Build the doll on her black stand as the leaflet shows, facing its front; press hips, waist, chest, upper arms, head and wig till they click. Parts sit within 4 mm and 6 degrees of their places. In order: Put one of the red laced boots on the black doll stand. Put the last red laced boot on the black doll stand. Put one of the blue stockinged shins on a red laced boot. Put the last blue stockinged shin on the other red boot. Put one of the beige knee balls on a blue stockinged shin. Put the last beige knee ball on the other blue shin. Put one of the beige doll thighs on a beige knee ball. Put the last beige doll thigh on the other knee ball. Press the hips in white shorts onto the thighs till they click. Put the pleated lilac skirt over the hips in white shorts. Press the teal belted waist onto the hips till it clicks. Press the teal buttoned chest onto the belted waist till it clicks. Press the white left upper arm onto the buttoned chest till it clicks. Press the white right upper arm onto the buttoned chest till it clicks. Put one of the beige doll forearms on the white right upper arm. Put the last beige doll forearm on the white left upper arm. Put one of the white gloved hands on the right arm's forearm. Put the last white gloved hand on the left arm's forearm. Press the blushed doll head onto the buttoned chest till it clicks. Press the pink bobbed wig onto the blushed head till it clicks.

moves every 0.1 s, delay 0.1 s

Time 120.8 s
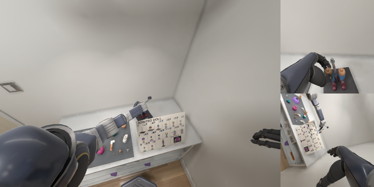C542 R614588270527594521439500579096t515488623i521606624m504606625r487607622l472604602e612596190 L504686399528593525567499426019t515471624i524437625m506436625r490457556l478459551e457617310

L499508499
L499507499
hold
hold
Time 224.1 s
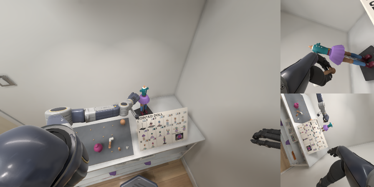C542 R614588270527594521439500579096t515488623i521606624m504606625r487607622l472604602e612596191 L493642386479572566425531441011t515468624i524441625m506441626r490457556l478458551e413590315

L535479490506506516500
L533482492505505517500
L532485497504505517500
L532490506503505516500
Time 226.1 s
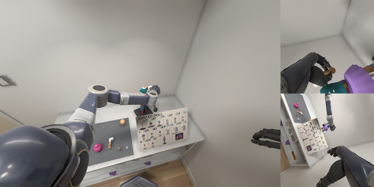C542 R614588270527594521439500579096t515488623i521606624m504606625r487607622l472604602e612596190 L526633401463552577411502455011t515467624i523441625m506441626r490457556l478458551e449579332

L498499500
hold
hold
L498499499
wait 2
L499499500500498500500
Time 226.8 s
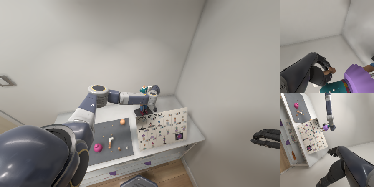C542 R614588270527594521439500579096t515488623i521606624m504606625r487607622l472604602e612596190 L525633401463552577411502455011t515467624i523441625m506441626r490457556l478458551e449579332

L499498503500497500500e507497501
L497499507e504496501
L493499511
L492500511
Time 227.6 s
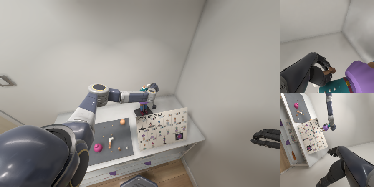C542 R614588270527594521439500579096t515488623i521606624m504606625r487607622l472604602e612596190 L523633407461552576412502453011t515467624i523441625m506441626r490457556l478458551e450578332

L499503499
L499504499
L499505499
L498506499
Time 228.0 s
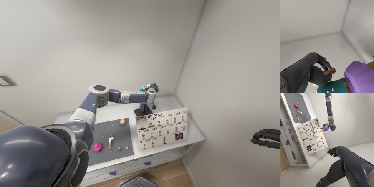C542 R614588270527594521439500579096t515488623i521606624m504606625r487607622l472604602e612596190 L523635407460552576412502453011t515467624i523441625m506441626r490457556l478458551e450579332

L498507499
Lt500491498
hold
L499501499t501490497i499505498m500506497
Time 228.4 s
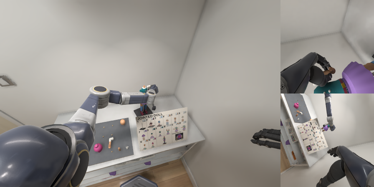C542 R614588270527594521439500579096t515488623i521606624m504606625r487607622l472604602e612596191 L523636407460551576412502453011t514467624i523441625m506440626r490457556l478458551e450581332

Lt501491498i500504499m500506498
L498501499500501500500t502487496i499506498m500507497
L498500499500503500500t502479492i499509497m499511495r499500501
L498500498500506500500t503475490i498512496m499513494
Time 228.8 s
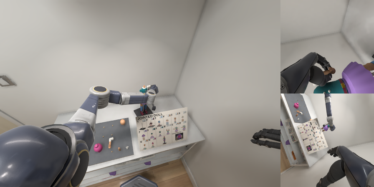C542 R614588270527594521439500579096t515488623i521606624m504606625r487607622l472604602e612596191 L523636407462551577411502455010t514467624i523441625m507441626r490457556l478458551e450581332

Lt503475490m499514494
Lr500500499
L499505499i498512495m499514493
L499511499
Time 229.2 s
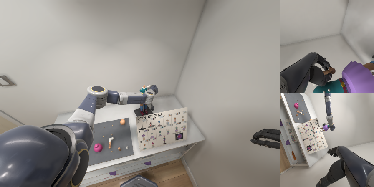C542 R614588270527594521439500579096t515488623i521606624m504606625r487607622l472604602e612596191 L523637407465551579409502458010t514466624i523442625m507441626r490457556l478458551e448581332

L499513499
L499515499e504504499
L499515500
L498512500
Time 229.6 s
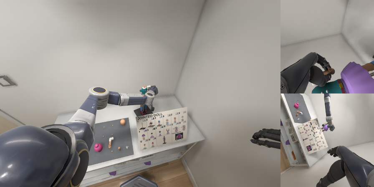C542 R614588271527594521439499579096t515488623i521606624m504606625r487607622l472604602e612596192 L523638408464550579409503458010t511467623i522443625m507441625r490457556l478458551e450582333

L498503500
L498494500
L498493500
hold
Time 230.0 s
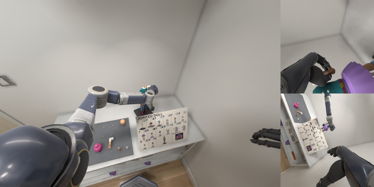C542 R614588270527594521439500579096t515488623i521606624m504606625r487607622l472604602e612596190 L523637406465552578409502458010t514467624i523443625m507441625r490457556l478458551e448580331

Lt502477491i499510496m498512494
L498496499t502475490i498512495m498514493
Lt501481493i499510496m499511495
Lt500494498i499504499m500504498
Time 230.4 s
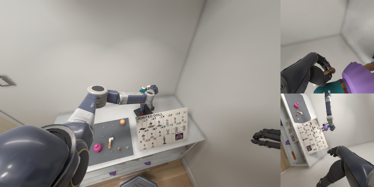C542 R614588270527594521439500579096t515488623i521606624m504606625r487607622l472604602e612596190 L523636406465552578409502458010t515466624i523441625m506441626r490457556l478458551e448580331

Lt500501500i500499500m501499500
Lt500502500i500498500m500498500
Lt500503500i500498500m500497500
Lt499505500i500497500m500497499
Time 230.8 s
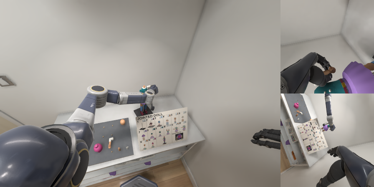C542 R614588270527594521439500579096t515488623i521606624m504606625r487607622l472604602e612596190 L523636406465551578409502458015t515468624i523438625m507438626r490457556l478458551e448580332

Lt500504500i500496500m500495499r500502504l500502504
Li500496499m500497499r500501504l500501503
L500499498t500501501i500498500r500502507l501502506
L503494490t500501501m499500500
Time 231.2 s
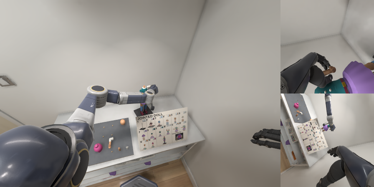C542 R614588270527594521439500579096t515488623i521606624m504606625r487607622l472604602e612596190 L523636406465551578409502458023t515472624i523434625m507434625r490459560l478460554e448580332

L508488482r500500504l500500503
L511484477r500500502l500500502
L512483475r500500502e506490503
L510486478
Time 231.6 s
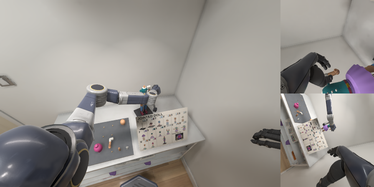C542 R614588270527594521439500579096t515488623i521606624m504606625r487607622l472604602e612596190 L528629397465551578409502458023t515472625i523434625m506434625r490459565l478461558e449577333

L507490484l501500501
L503494492r500500501
hold
hold
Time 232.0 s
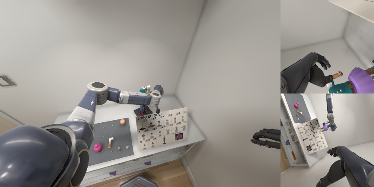C542 R614588270527594521439500579096t515488623i521606624m504606625r487607622l472604602e612596190 L530627393465551578409502458023t515472625i523434625m506434625r490459566l479461559e449575333

hold
L499499499
R499494499e500494500 L499494499e501495500
R499486499e500486501 L499486499e501487500
R498479499e501480501 L498479499e500480500
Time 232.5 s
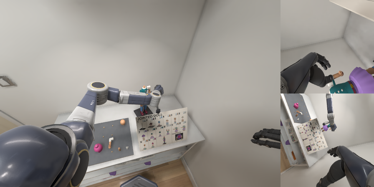C542 R614588270527594521439500579096t515488623i521606624m504606625r487607622l472604602e612596190 L530627393465551578409502458023t515472625i523434625m506434625r490459566l479461559e449575333

R498476499e502477502 L498476499e500478500
R498475499e503476502 L498475500e500477500
R499478499e502478501 L499478500e501479500
R499484499e499484500 L499485499e501484500
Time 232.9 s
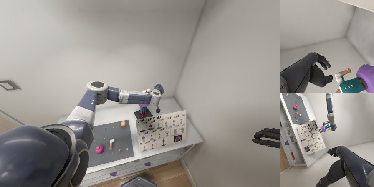C542 R614587270527594521439500579096t515488623i521606624m504606625r487607622l472604602e613595191 L530625393465551578409502458023t515472625i523434625m506434625r490459566l479461559e449574333

Re497492500 Le501491499
hold
hold
hold
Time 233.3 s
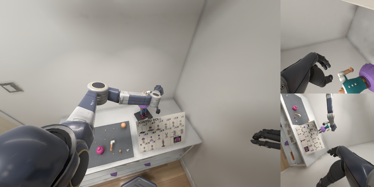C542 R614589270527594521439500579096t515488623i521606624m504606625r487607622l472604602e612596190 L530627393465551578409502458023t515472625i523434625m506434625r490459566l479461559e450576333

hold
L498498499498496499500t500504500i500496500m500497500
L497498498496491498500
L495499496495487498500
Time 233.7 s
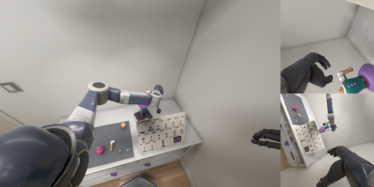C542 R614589270527594521439500579096t515488623i521606624m504606625r487607622l472604602e612596190 L529627393461554574412502452028t515475625i523431625m506432625r490459566l479461559e452576333

L492501494495485497500
L490502492494483496500
L486504490494482495500
L484505489494483495500
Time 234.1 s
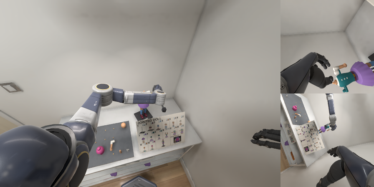C542 R614589270527594521439500579096t515488623i521606624m504606625r487607622l472604602e612596190 L525629389447563557427501432030t515476625i523430625m506431625r490459566l479461559e456578332

L482506488494483495500e504504499
L481507487495483494500
L481507486496483494500
L479508485496482494500
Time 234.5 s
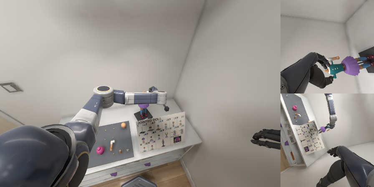C542 R614589270527594521439500579096t515488623i521606624m504606625r487607622l472604602e612596190 L517632383441572537447500415030t515476625i523430625m506431625r490459566l479461559e455582332

L478509485496482494500
R498499500 L478509485496483494500
L477510484497483493500e492510497
L476511483498482493500e490510496
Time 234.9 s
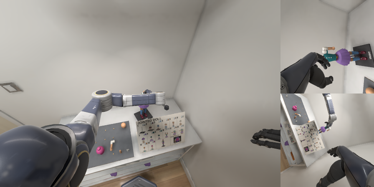C542 R614588270527594521439500579096t515488623i521606624m504606625r487607622l472604602e612596190 L507637376442579517472500404030t515476625i523430625m506431625r490459566l479461559e452586330

L476512482498482494500
L475512483498482494500
L475513482499482493500
L474513482500482493500
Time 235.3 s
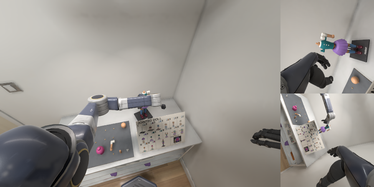C542 R614588270527594521439500579096t515488623i521606624m504606625r487607622l472604602e612596190 L497643367448585499499499400030t515476625i523430625m506431625r490459566l479461559e446593327

L474514482500483494500
L474514481500483494500e484514489
L473515481500482495500
L473516481501482495500
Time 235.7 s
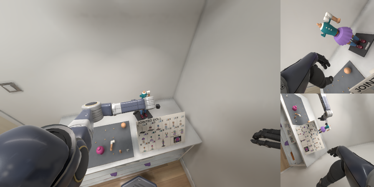C542 R614588270527594521439500579096t515488623i521606624m504606625r487607622l472604602e612596190 L486649359458590487526498403030t515476625i523430625m506431625r490459566l479461559e438600321

L474517480501482495500
L473517480501482495500
L473517480502482496500
L473519479502481497500e486515479
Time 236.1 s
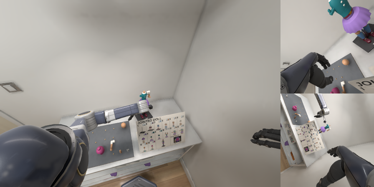C542 R614588270527594521439500579096t515488623i521606624m504606625r487607622l472604602e612596190 L475657350470593479551497414030t515476625i523430625m506431625r490459566l479461559e430609312

L474520479501481498500
L474520480500481499500
L474521480500481500500
L474522480500482500500
